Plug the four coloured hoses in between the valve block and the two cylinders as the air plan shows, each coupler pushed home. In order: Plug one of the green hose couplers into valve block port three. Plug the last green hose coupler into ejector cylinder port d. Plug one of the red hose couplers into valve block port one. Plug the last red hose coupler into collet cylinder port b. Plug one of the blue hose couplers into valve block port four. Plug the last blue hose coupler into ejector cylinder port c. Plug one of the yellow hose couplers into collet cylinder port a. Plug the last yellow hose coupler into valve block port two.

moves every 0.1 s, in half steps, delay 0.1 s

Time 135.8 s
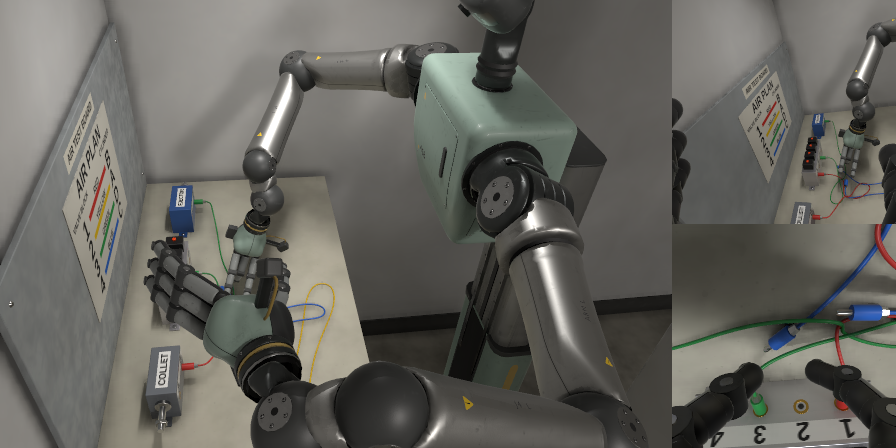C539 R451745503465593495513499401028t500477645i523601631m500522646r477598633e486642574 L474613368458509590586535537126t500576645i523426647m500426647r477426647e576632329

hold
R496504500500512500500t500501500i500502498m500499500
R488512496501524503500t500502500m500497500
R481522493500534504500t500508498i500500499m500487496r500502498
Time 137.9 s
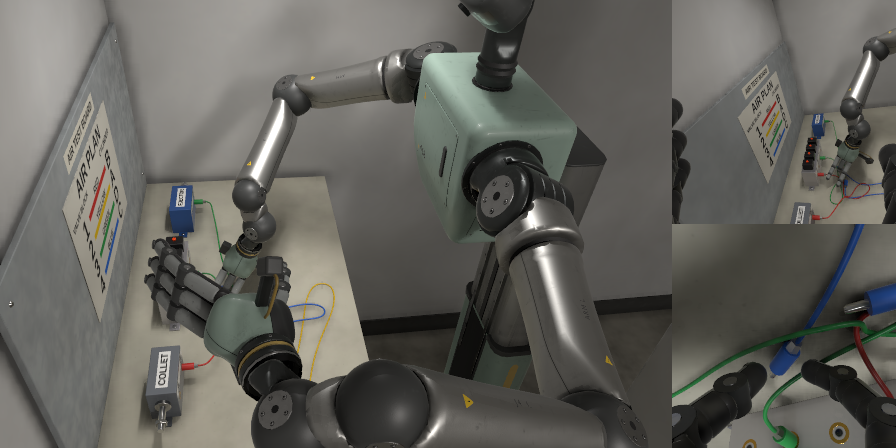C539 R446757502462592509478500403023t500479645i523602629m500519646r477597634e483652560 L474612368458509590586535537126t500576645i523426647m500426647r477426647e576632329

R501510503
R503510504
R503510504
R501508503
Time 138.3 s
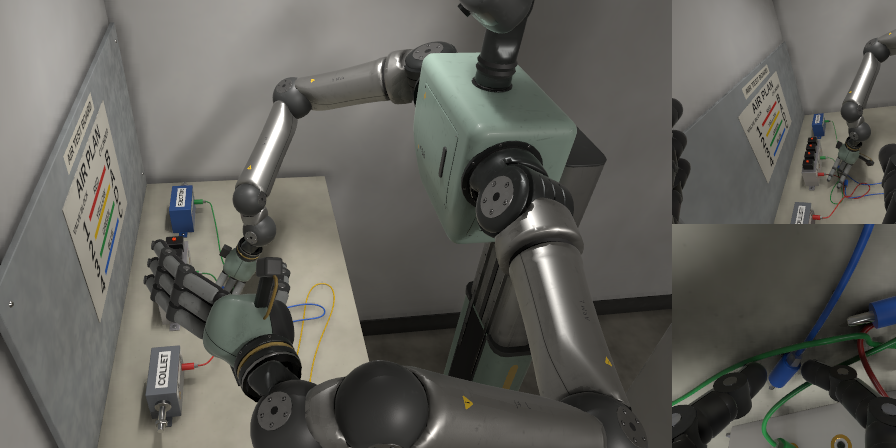C539 R446760502462592509478500403023t500479645i523602629m500519646r477597634e484653560 L474612368458509590586535537126t500576645i523426647m500426647r477426647e576632329

R502508501
R502508501
R501498503
hold
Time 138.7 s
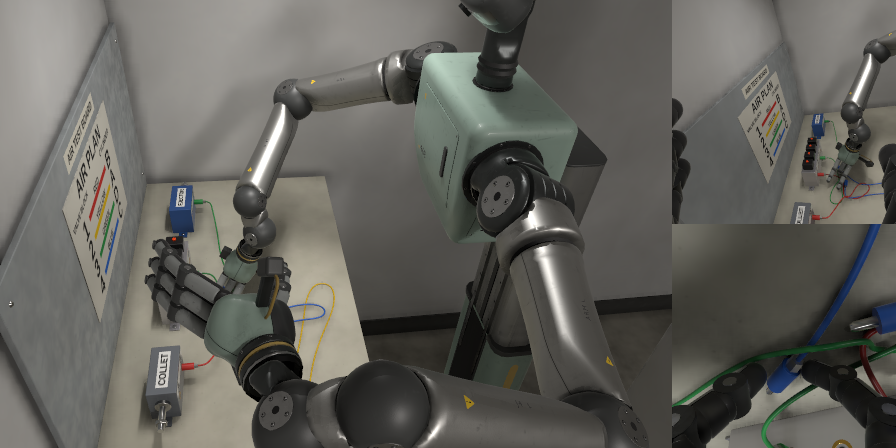C539 R446760502462592509478500403023t500479645i523602629m500519646r477597634e484653559 L474612368458509590586535537126t500576645i523426647m500426647r477426647e576632329

R501500503
hold
hold
hold
R502498501499504502500t500499500
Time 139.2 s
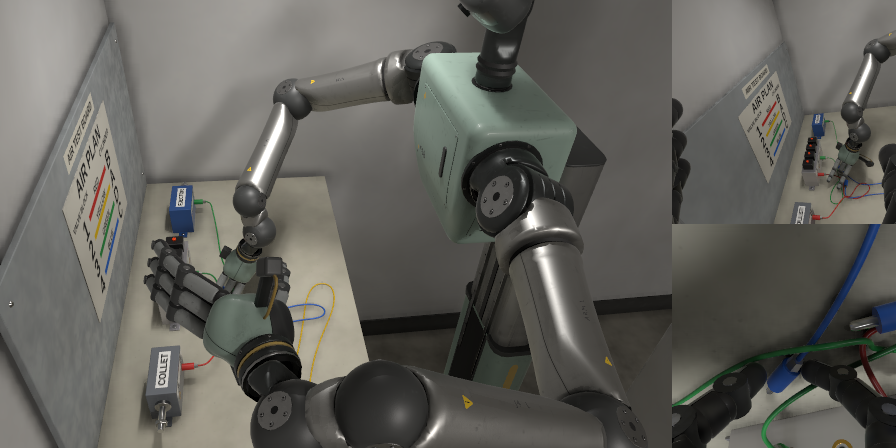C539 R446760502462592509478500403023t500479645i523602629m500519646r477597634e484653560 L474612368458509590586535537126t500576645i523426647m500426647r477426647e576632329

R500498500499508502500
R500498500500514500500
R500498500500520500500
R499498497500520500500
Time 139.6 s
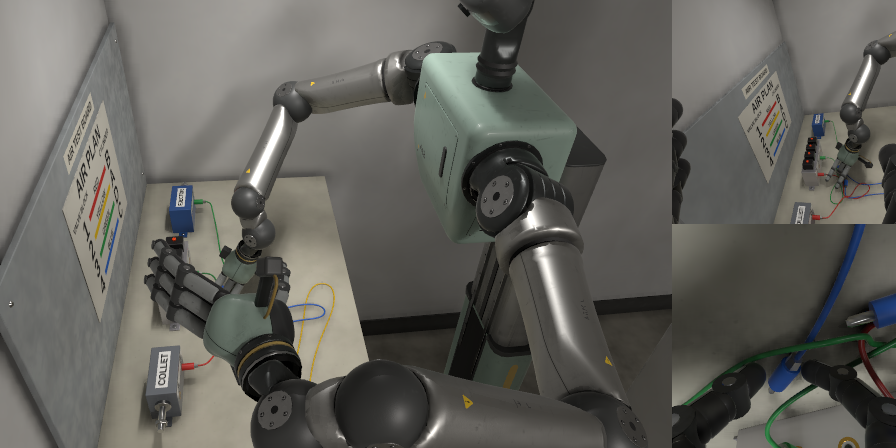C539 R445760501463592512468500405024t500478645i523602629m500519646r477597634e484655557 L473612368458509590586535537126t500576645i523426647m500426647r477426647e576632329

R498498499500518500500
Rr500506495
R498500504499504502500r500506494
Rr500506494
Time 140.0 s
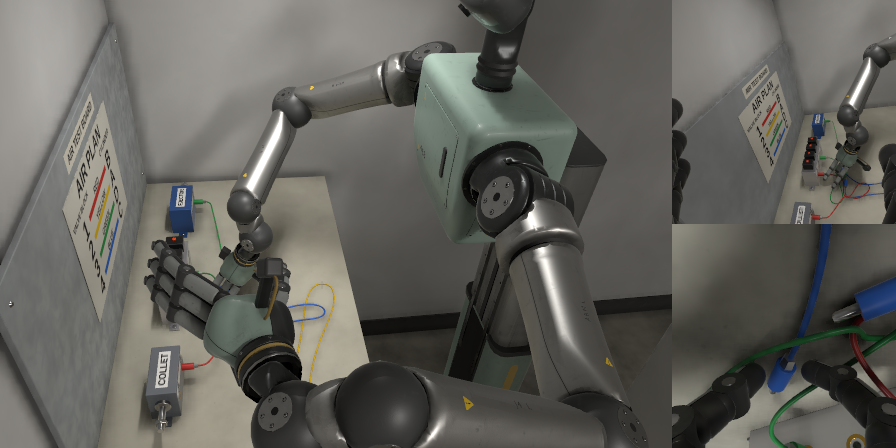C539 R445760501464592515460500408024t500478645i523602629m500519646r477600632e483656555 L474612368458509590586535537126t500576645i523426647m500426647r477426647e576632329

hold
Rr500503498
Rr500503497
Rt500501500m500499500
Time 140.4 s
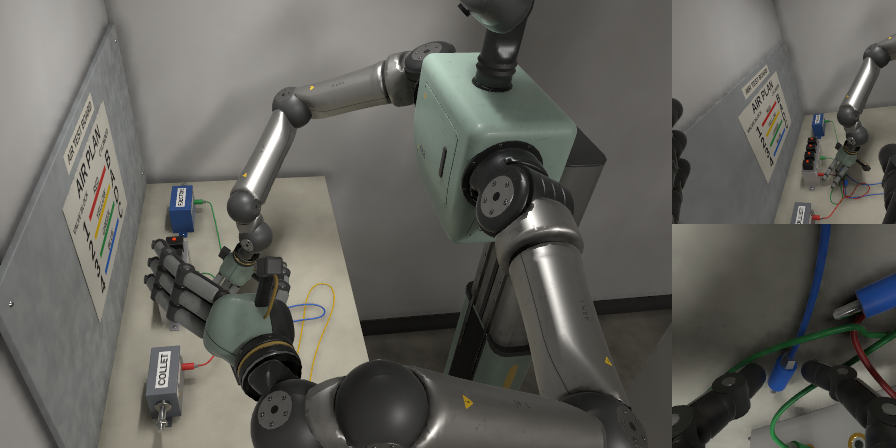C539 R445760501463592515460500408024t500478645i523602629m500519646r477601630e483656555 L474612368458509590586535537126t500576645i523426647m500426647r477426647e576632329

Rt500504500m500495500
hold
Rt500504500m500495500
Rt500504500m500495500
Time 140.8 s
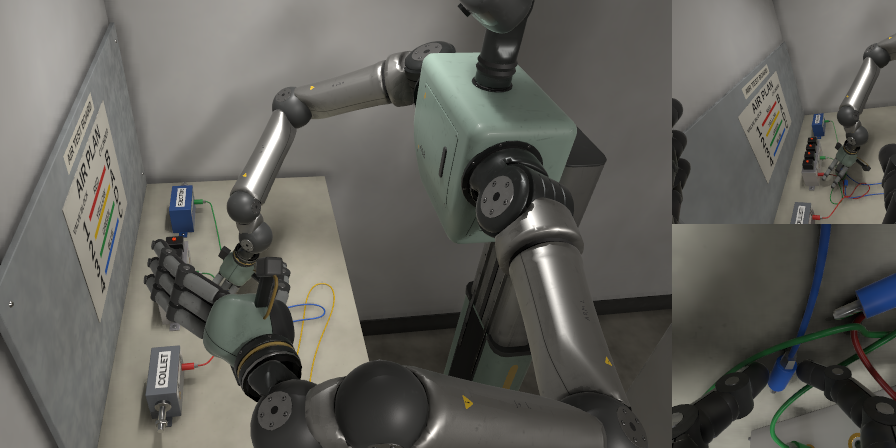C539 R445760501464592515460500408016t500482645i523602629m500515647r477603629e483656555 L474612368458509590586535537126t500576645i523426647m500426647r477426647e576632329

Rt500504500m500495500
Rt500502500m500499500
R501500503t500505498i500499501m500491496r500498502
Rt500511496i500494505m500482492r500495504
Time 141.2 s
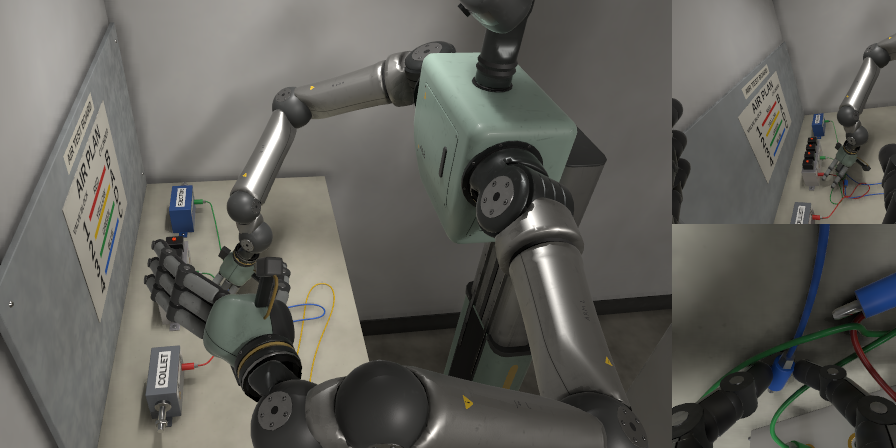C539 R445760501463592515460500408012t500483645i523602629m500513647r477603629e483656555 L474612368458509590586535537126t500576645i523426647m500426647r477426647e576632329

Rt500515494m500477489r500494505
Ri500494505r500494505
Rt500510496i500494505m500486494r500494505
Rt500506498i500493505m500491497r500494505
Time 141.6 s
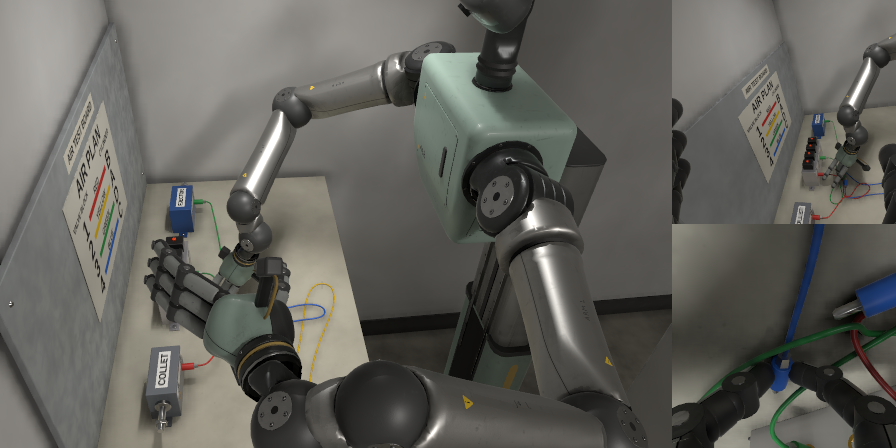C539 R445760501463592515460499408009t500484645i523595635m500510646r477597634e483656555 L474612368458509590586535537126t500576645i523426647m500426647r477426647e576632329

Rt500507497i500493505m500489495r500493505
Rt500509496i500493504m500486494
Rt500511496i500493504m500484493r500493505
R502498505t500513495i500493504m500481491r500493504
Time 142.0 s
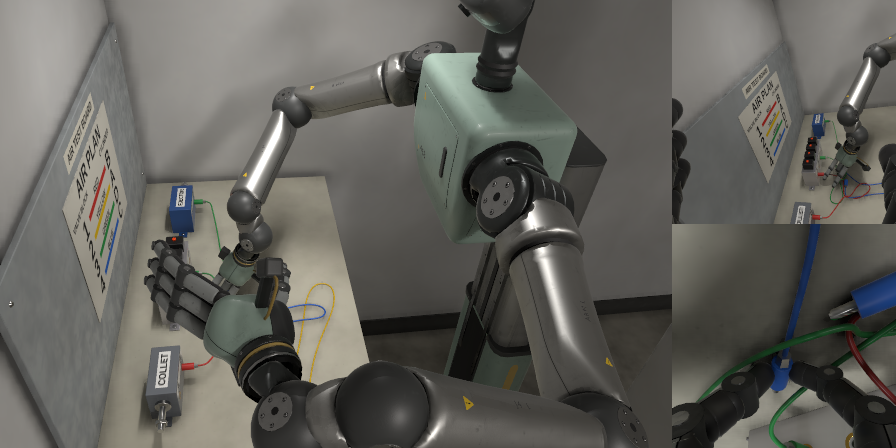C539 R445760500463592515460499408009t500485645i523590639m500511646r477593637e483656555 L474612368458509590586535537126t500576645i523426647m500426647r477426647e576632329

R502494505501498498500t500514494i500493504m500479490r500493504
R503488504500496500500i500493504r500493504
R503478504497492501500t500514494i500493504r500493504
R505468503496486503500i500494503r500493504
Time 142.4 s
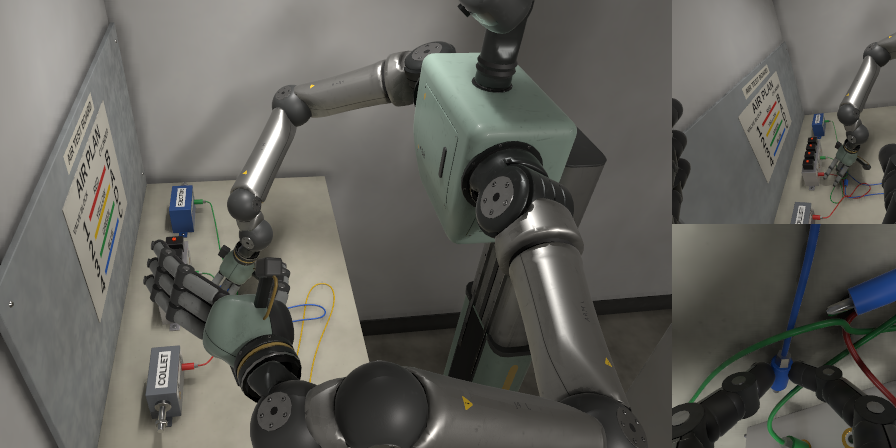C539 R445757501462592512465498406008t500485644i523582643m500510646r477587640e483655557 L473612368458509590586535537126t500576645i523426647m500426647r477426647e576632329

R505464507496478503500i500495502r500493504
R503464511496472500500t500512495m500482492r500493504
R501470516496472500500t500511496i500497501m500485493r500494503e507466544
R499480524497476501500t500509496m500487494r500495502
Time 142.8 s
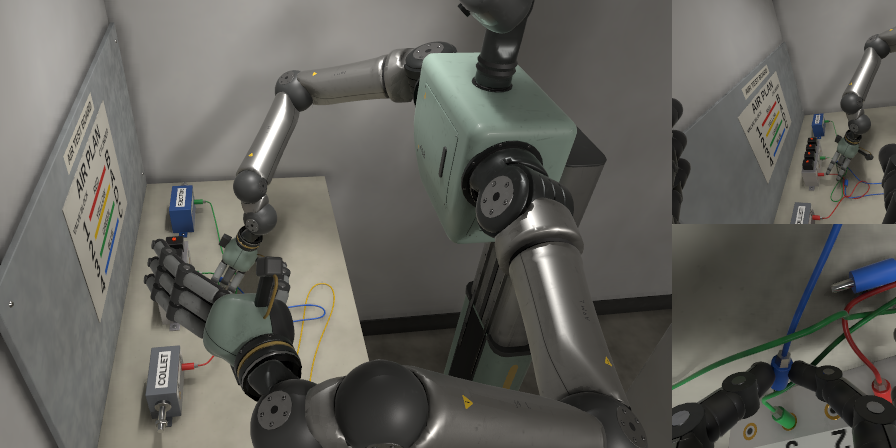C539 R445751502461592503482495402008t500485644i523578645m500510646r477580644e485648567 L474612368458509590586535537126t500576645i523426647m500426647r477426647e576632329

R491486538497472501500t500506498m500491496
R487490552496468498500
R480494560496464500500t500507498m500489496
R478502560496464500500t500509497m500487495
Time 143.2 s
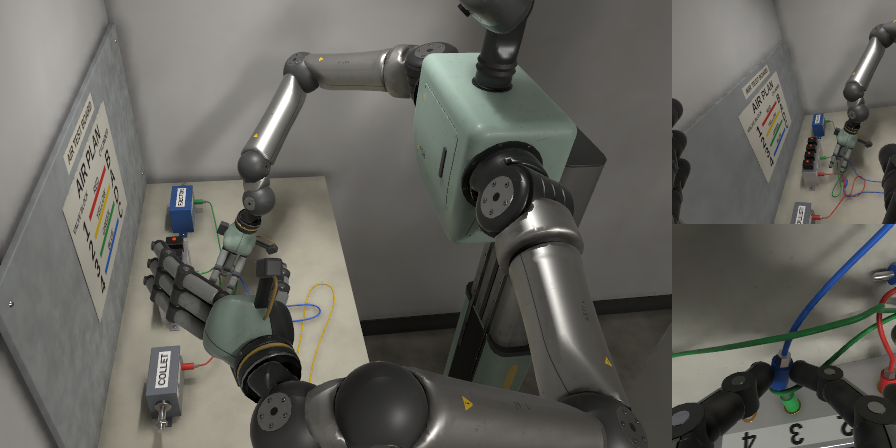C539 R442749512461592491506493400009t500484645i523577645m500511646r477577645e491643581 L473612368458509590586535537126t500576645i523426647m500426647r477426647e576632329

R470506559496466500500t500510496i500501500m500485493r500501500
R463510550496466500500t500509496m500488494
R462512534497472501500t500508497i500501500m500489495r500501500
R511496492502508501500t500499502i500525484m500504504r500525484
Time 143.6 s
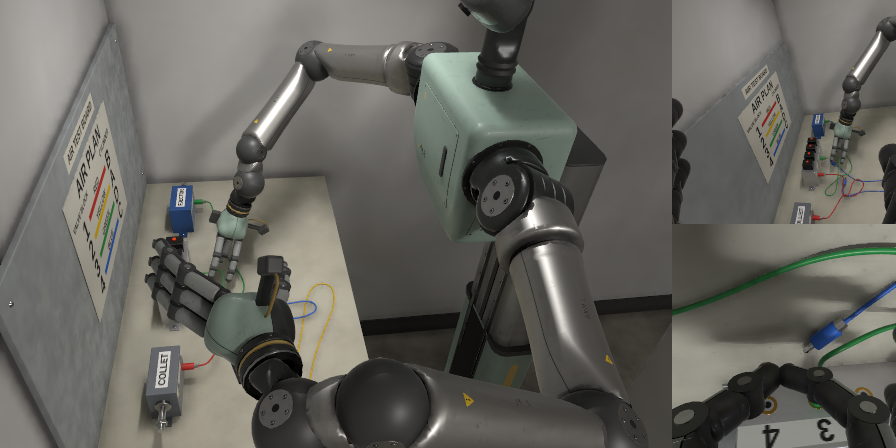C539 R434751522465591480530491405000t500490643i523578645m500503643r477578645e495640587 L474612369458509590586535537126t500576645i523426647m500426647r477426647e576632329

Rt500501502m500502503
R517492489500508500500i500518487m500500502r500518487
Rt500504501
Rt500505500
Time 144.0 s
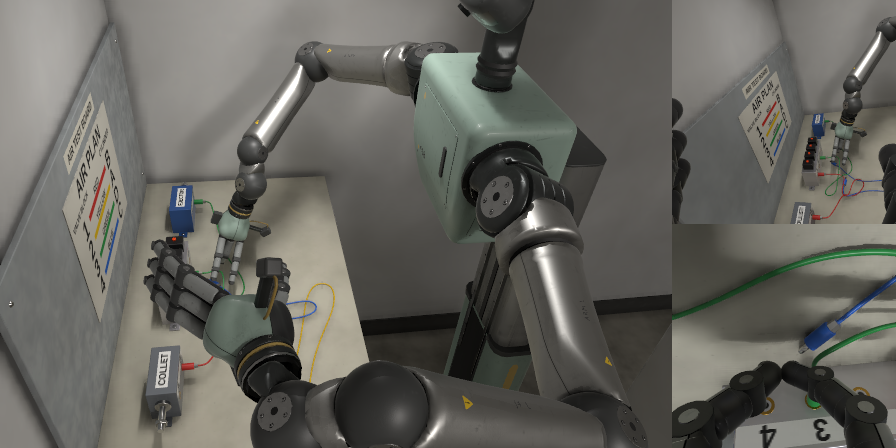C539 R438749519463592484521491403000t500490645i523602630m500505647r477602630e495641587 L474612368458509590586535537126t500576645i523426647m500426647r477426647e576632329

R503498499501502498500t500501499m500498499
R511492488503504495500t500498499m500502499
R521488473504506488500t500494499m500507499
R532490451505508482500t500492500m500510500
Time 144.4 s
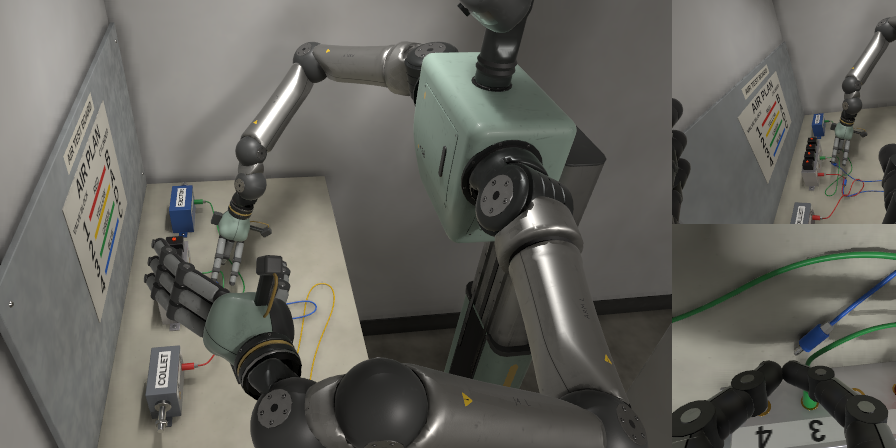C539 R440748516467593486518492402001t500489645i523602629m500508646r477602629e493641584 L473612369458510590586535537126t500576645i523426647m500426647r477426647e576632329

R535498437507510479500e454506429
R528510438508510477500t500496500e452506419
R519518451507510479500
R509518469505508482500
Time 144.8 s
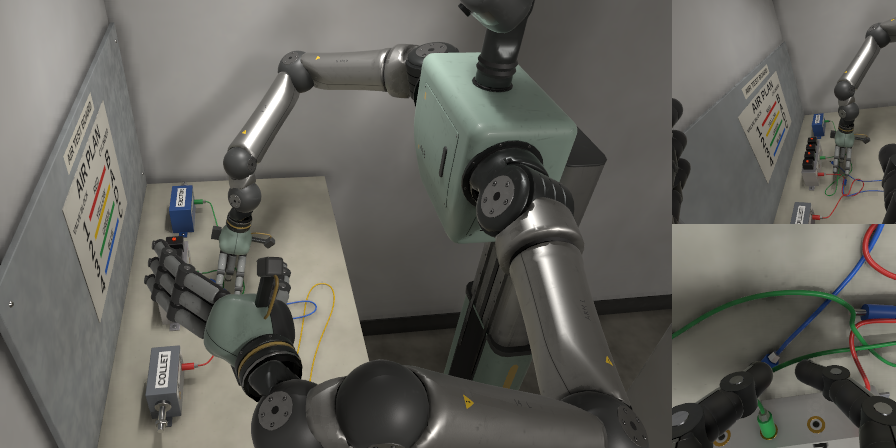C539 R446751502484598493509495401016t500483645i523602629m500516647r477602629e484642569 L473613368458509590586535537126t500576645i523426647m500426647r477426647e576632329

R504514484502504488500
R502506496501502494500
R504500502
hold
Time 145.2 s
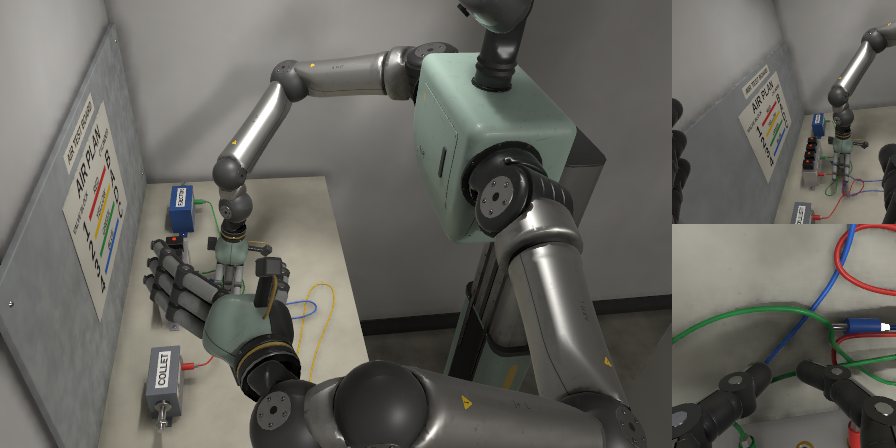C539 R447752501488599494507495400016t500483645i523602629m500516647r477602629e482644564 L473612368458509590586535537126t500576645i523426647m500426647r477426647e576632329

hold
R502500501
R502506501501496498500
R502510501502494496500
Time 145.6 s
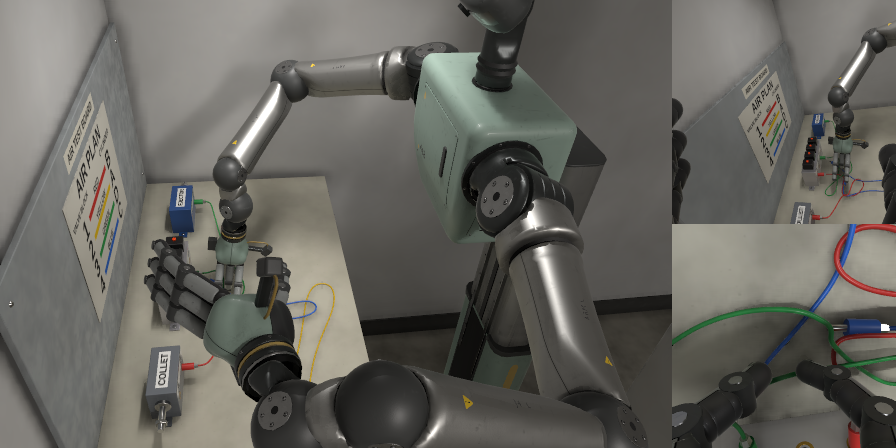C539 R447753500489599495509496400016t500483645i523602629m500516647r477602629e482644564 L474612368458509590586535537126t500576645i523426647m500426647r477426647e576632329

R502510501502494496500
R502508501504494497500
R504508502504492497500
R502510501504492497500
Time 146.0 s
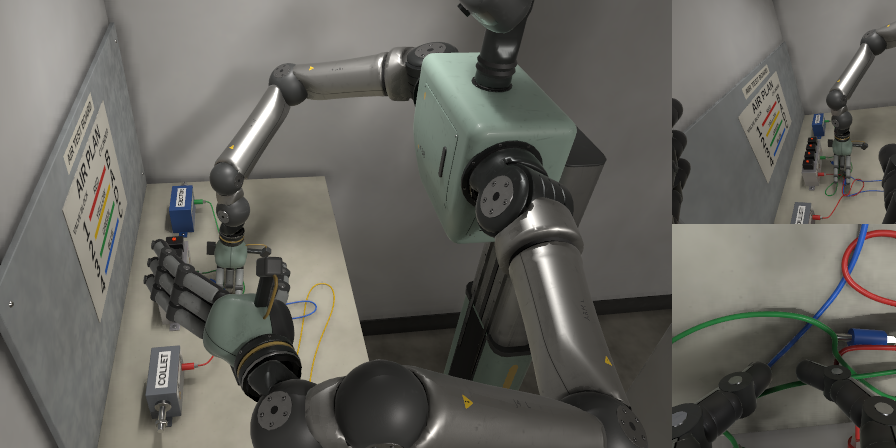C539 R447755500491600496514498401016t500483645i523602629m500516647r477602629e481645561 L473612368458509590586535537126t500576645i523426647m500426647r477426647e576632329

R501510503505492496500
R502510501504494497500
R502510501
R504510502500498500500
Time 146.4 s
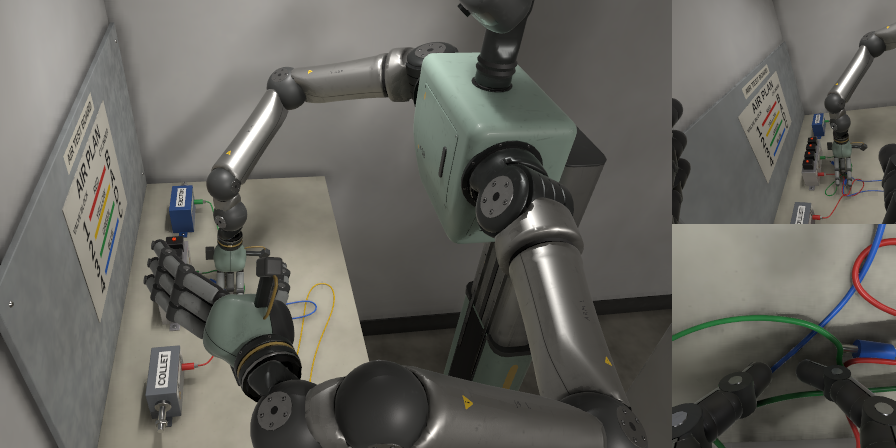C539 R447758500493600499518500402016t500483645i523602629m500516647r477602629e480646558 L473612368458509590586535537126t500576645i523426647m500426647r477426647e576632329

R501510503
R501510503
R501510503
R504510502
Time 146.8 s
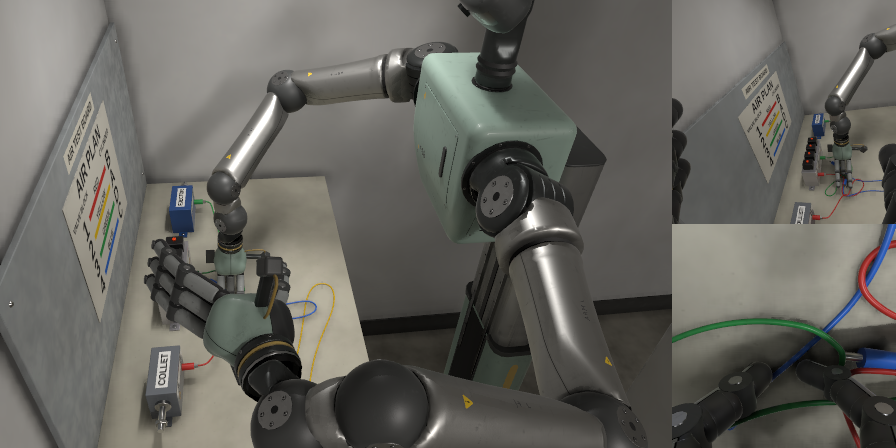C539 R447760500493600499518500402016t500483645i523602629m500516647r477602629e481647557 L474612368458509590586535537126t500576645i523426647m500426647r477426647e576632329

R504508502
R503498504
hold
hold
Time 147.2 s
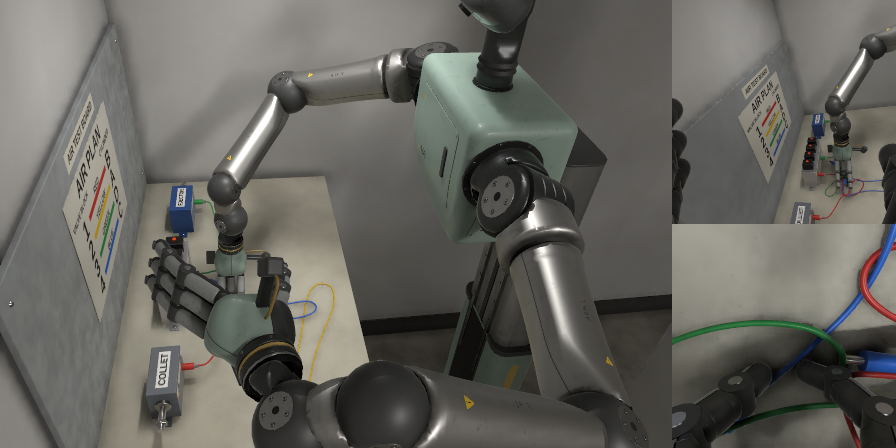C539 R447760500493600499518500402016t500482645i523602629m500516646r477602629e481648557 L474612368458509590586535537126t500576645i523426647m500426647r477426647e576632329

R502500501
hold
hold
hold
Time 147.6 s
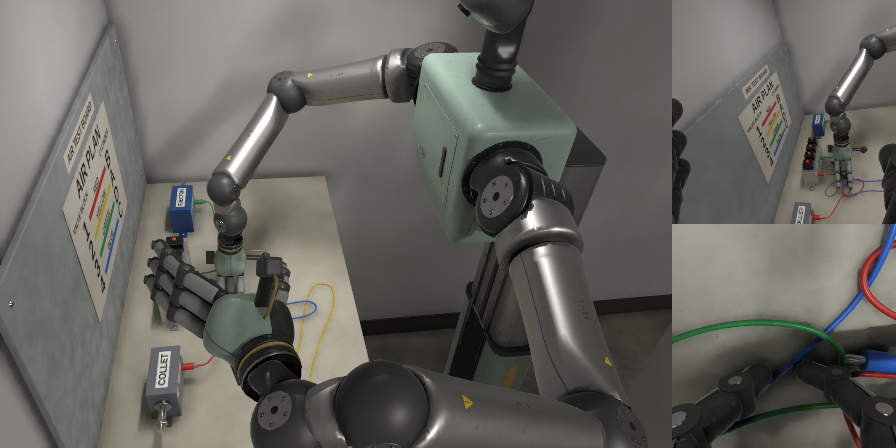C539 R447760500493600499518500402016t500482645i523602629m500516646r477602629e481648557 L474612368458509590586535537126t500576645i523426647m500426647r477426647e576632329

R503498504t500503500m500497500
R503498506500498500500t500502499m500497499
R504498509500494500500t500506498i500497503m500490497r500497503
R502498513500490500500t500511496i500494505m500483493r500494505
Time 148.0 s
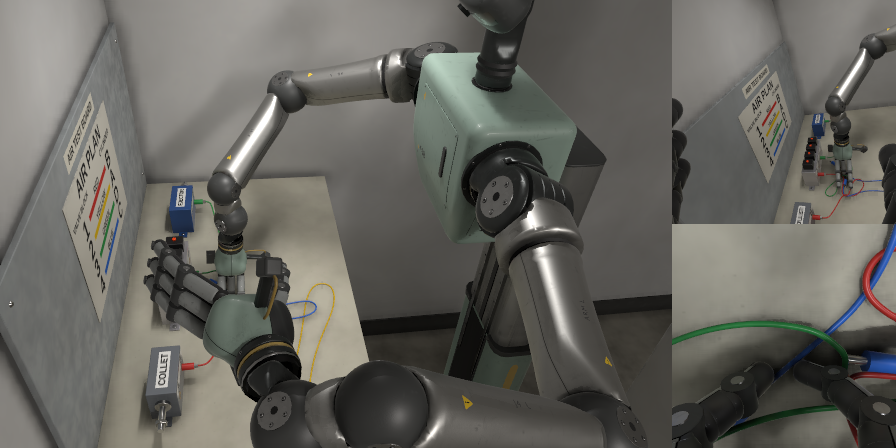C539 R447760501493600499520500402009t500485644i523602630m500512645r477602630e481647558 L473612368458509590586535537126t500576645i523426647m500426647r477426647e576632329

R501498516500488500500t500499501i500501499m500502501r500501499
R501498521500488500500t500497502m500505503
R500498530500486500500t500501500i500501499m500498500r500501499
R499498538499486502500t500509497i500495504m500486494r500494505
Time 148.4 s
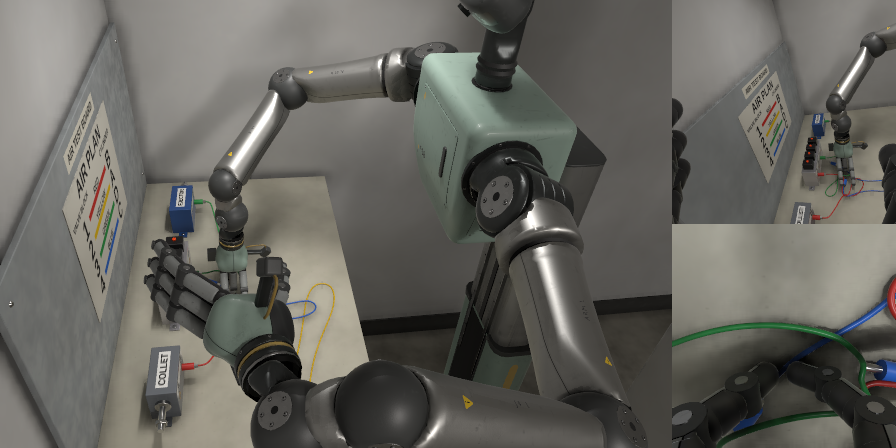C539 R447760505494600498530500405005t500487644i523602630m500509646r477602630e481646561 L473612368458509590586535537126t500576645i523426647m500426647r477426647e576632329

R497500541499490502500t500512495i500494505m500482491r500494505
R494500542500494500500t500498501i500503498m500504502r500503498
R491498543500496500500t500501500i500502498m500500501r500502498
R490498542500496500500t500503499i500496503m500496499r500496503
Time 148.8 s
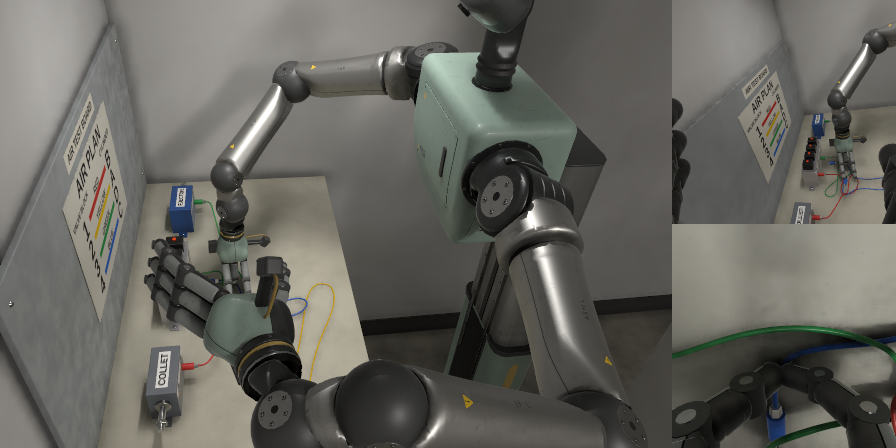C539 R445760514493600498535500406000t500490644i523600631m500506645r477600632e483645567 L474612368458509590586535537126t500576645i523426647m500426647r477426647e576632329

R486500540500496500500t500497501i500503498m500506502r500503498
R484500539500496500500m500509503
R506498492500500500500m500509503
Rm500505502
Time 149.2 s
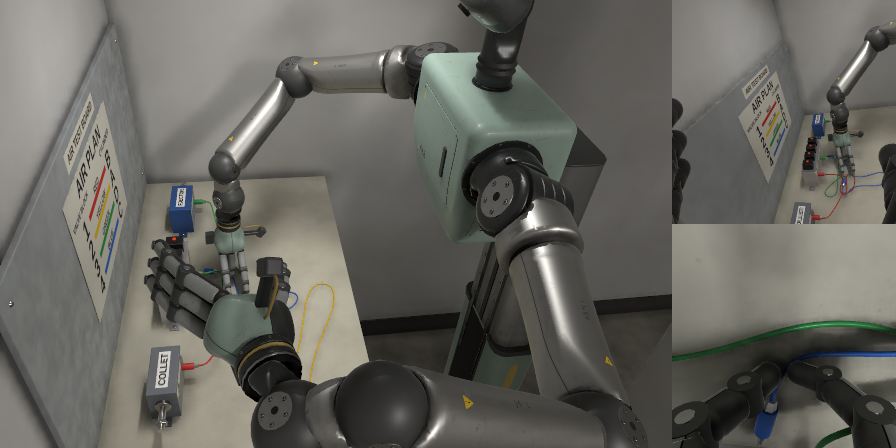C539 R444760517494600497537500407006t500487644i523602630m500511647r477602630e484644569 L474612368458509590586535537126t500576645i523426647m500426647r477426647e576632329

hold
hold
hold
R503502508t500497501m500507501
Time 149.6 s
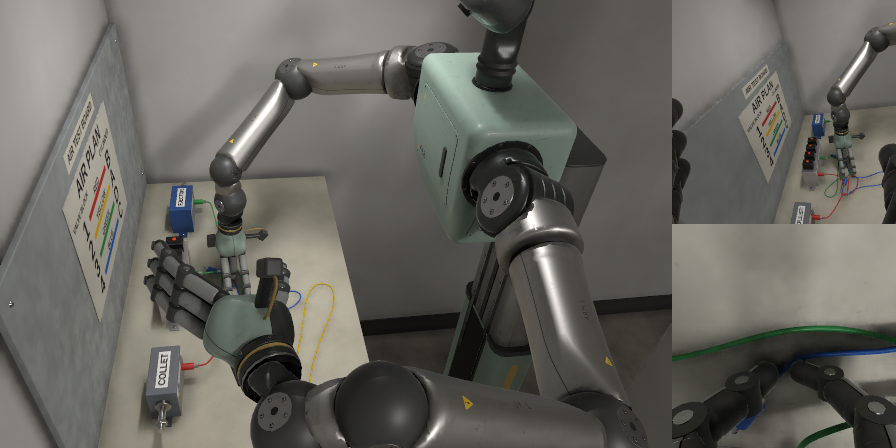C539 R444760517494600498537500407007t500487644i523602629m500512647r477602629e484644568 L474612368458509590586535537126t500576645i523426647m500426647r477426647e576632329

R499502515500502500500t500493501m500511501
R498504521500504500500t500492500m500513500
R498504526500504500500m500511500
R499502529500504500500
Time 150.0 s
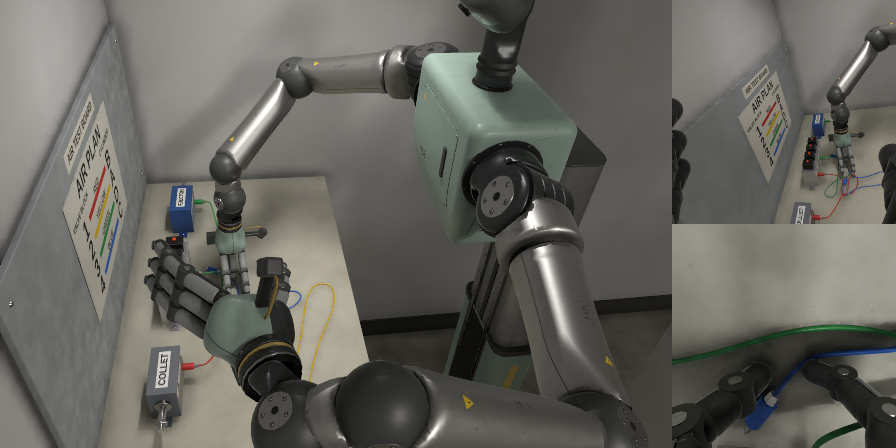C539 R443760520493600497535500406027t500480645i523602629m500524647r477602629e485644570 L474612368458509590586535537126t500576645i523426647m500426647r477426647e576632329

R499502529500506500500t500498500
R499496520499508502500m500498500
R499486511500510504500m500495500
R497474501499516506500m500493500
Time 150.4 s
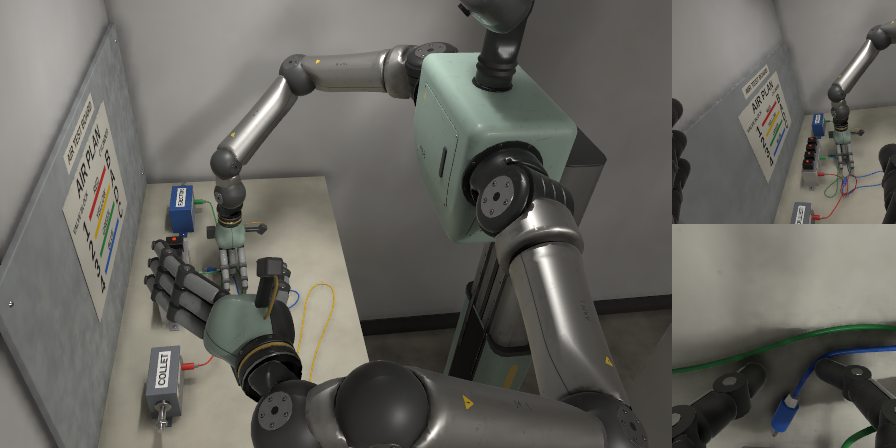C539 R442759524492600497530500405031t500479645i523602629m500527647r477602629e487643574 L473612368458509590586535537126t500576645i523426647m500426647r477426647e576632329

R496466495498524508500m500494499
R494470495497530510500m500495500
R488476492499534511500m500497500
R490490493501534507500e490500484
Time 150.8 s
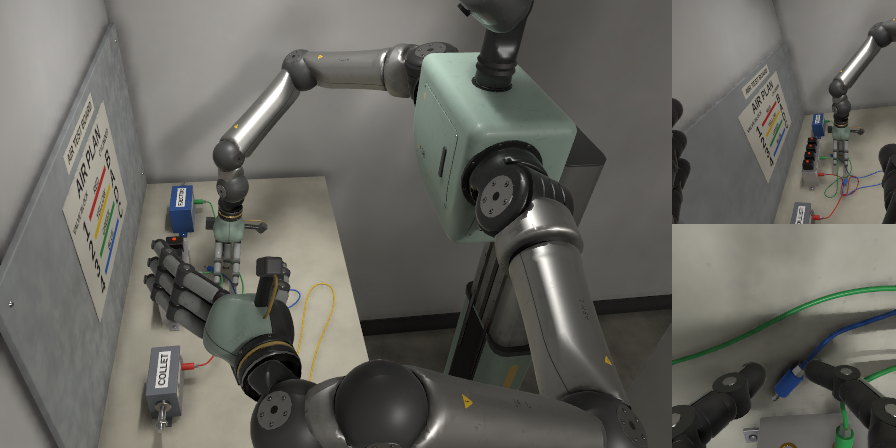C539 R440753522485599499508500400025t500479645i523602629m500521647r477602629e488642576 L474612368458509590586535537126t500576645i523426647m500426647r477426647e576632329

R492500494500532504500
R496504498499518502500
R501502503499506502500
hold
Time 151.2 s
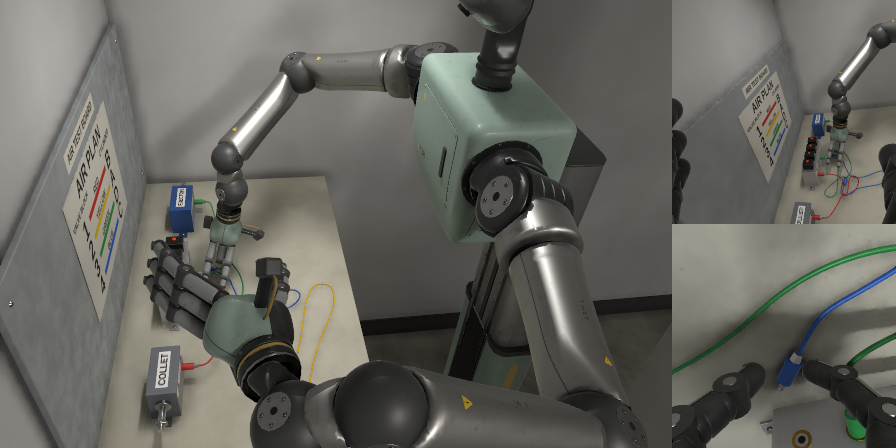C539 R439753521483598501493500400024t500479645i523602629m500520647r477602629e487643574 L473613368458509590586535537126t500576645i523426647m500426647r477426647e576632329

hold
hold
R497500501500502500500
R494502499501504503500
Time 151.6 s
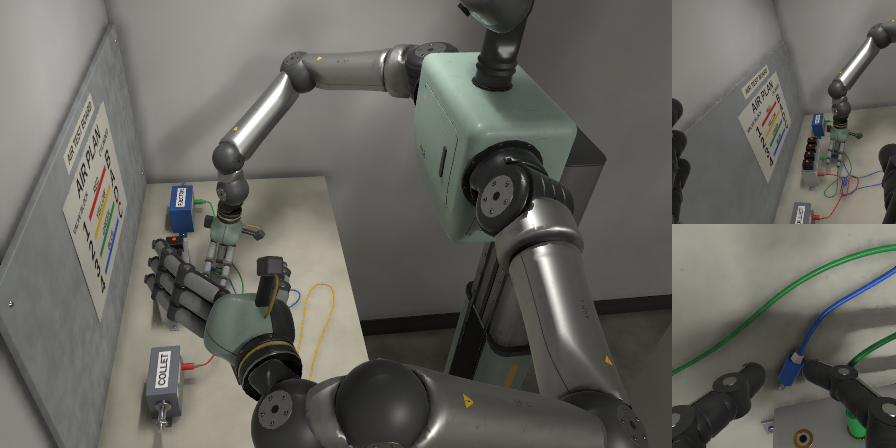C539 R439753521482598501493500400024t500479645i523602629m500520647r477602629e487643574 L474612368458509590586535537126t500576645i523426647m500426647r477426647e576632329

R492504498501504503500
R491504500501504503500
R491502500500506504500
R493504501500506504500
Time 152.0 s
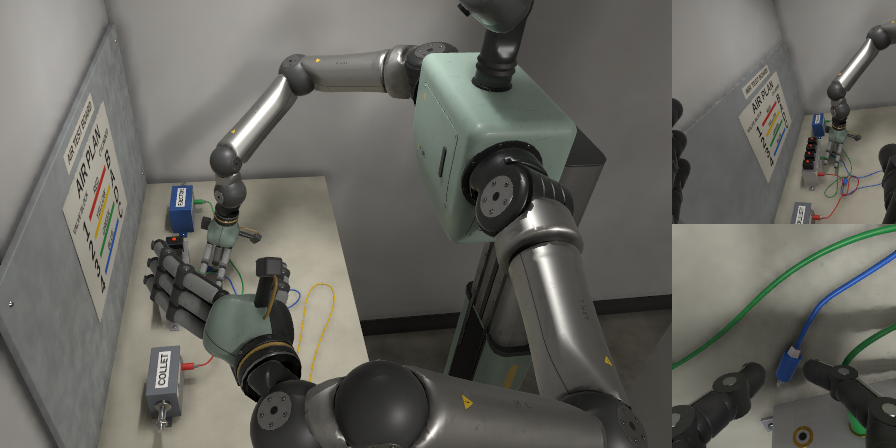C539 R436754521480598502489500401024t500479645i523602629m500520647r477602629e486644573 L473612368458509590586535537126t500576645i523426647m500426647r477426647e576632329

R495506502500504504500
R496508500500504504500
R496508500500506504500
R496508500501506503500
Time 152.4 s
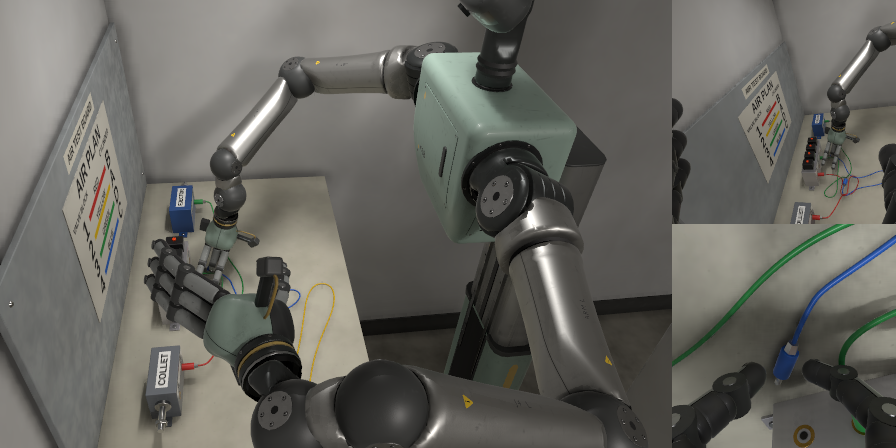C539 R435756521477597503485500401024t500479645i523602629m500520647r477602629e486645571 L474612368458509590586535537126t500576645i523426647m500426647r477426647e576632329

R497508501501504503500
R499508502
R501510503
R501512503
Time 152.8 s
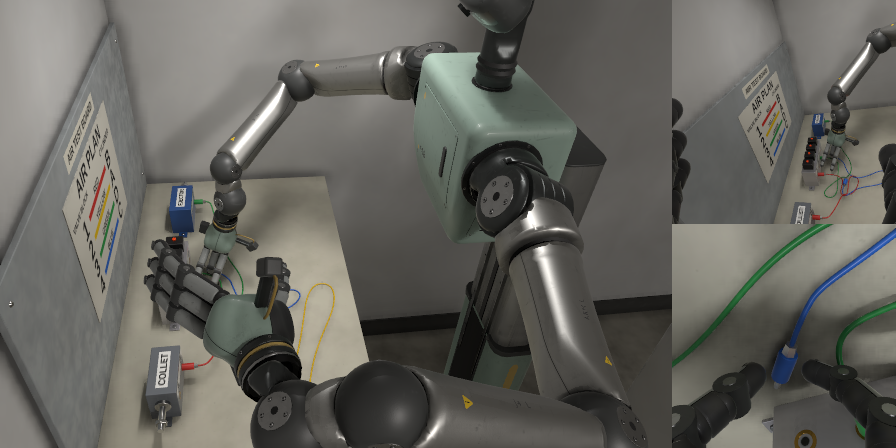C539 R434758520476597504483500401024t500479645i523602629m500520647r477602629e486647570 L474612368458509590586535537126t500576645i523426647m500426647r477426647e576632329

R504512502
R504510502
R503510504
R501508503
